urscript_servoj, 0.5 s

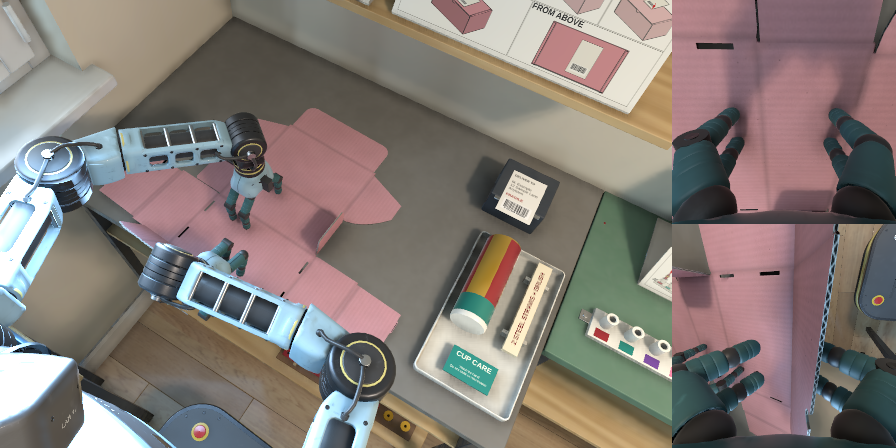R joints 78 -6 -89 97 -123 98 100, 382 123 69, 38 0 -93, -93 0 -38, 41, tips 19 -29 113, 19 28 113, -19 29 113, -19 -28 112. L joints 87 33 -99 69 -88 79 36, 571 210 16, -1 0 -100, 100 0 -1, 93, tips 19 55 131, 19 -54 131, -19 -54 131, -19 55 131. Torso joints 604. Base. Camera 182 -206 940, 42 23 -88, 56 -83 5
servoj([1.3638, -0.1003, -1.5446, 1.6864, -2.1529, 1.7106, 1.7389]) # right
rq_move(161) # right
set_thumb([0.019, -0.029, 0.113]) # right
set_index([0.019, 0.028, 0.113]) # right
set_middle([-0.019, 0.029, 0.113]) # right
set_ring([-0.019, -0.028, 0.112]) # right
servoj([1.5152, 0.5729, -1.7311, 1.1961, -1.5385, 1.3826, 0.6198]) # left
rq_move(44) # left
set_thumb([0.019, 0.055, 0.131]) # left
set_index([0.019, -0.054, 0.131]) # left
set_middle([-0.019, -0.054, 0.131]) # left
set_ring([-0.019, 0.055, 0.131]) # left
set_torso([0.604])
set_base([0.000, 0.000, 0.0000])

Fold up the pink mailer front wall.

servoj([1.3890, -0.1101, -1.5251, 1.3617, -2.1461, 1.5525, 1.4682]) # right
rq_move(164) # right
set_index([0.019, 0.028, 0.112]) # right
set_middle([-0.019, 0.027, 0.112]) # right
servoj([1.4990, 0.5727, -1.7387, 1.1966, -1.5496, 1.3568, 0.6231]) # left
rq_move(77) # left
set_thumb([0.019, 0.052, 0.131]) # left
set_index([0.019, -0.049, 0.133]) # left
set_middle([-0.019, -0.049, 0.132]) # left
set_ring([-0.019, 0.050, 0.132]) # left
set_torso([0.603])
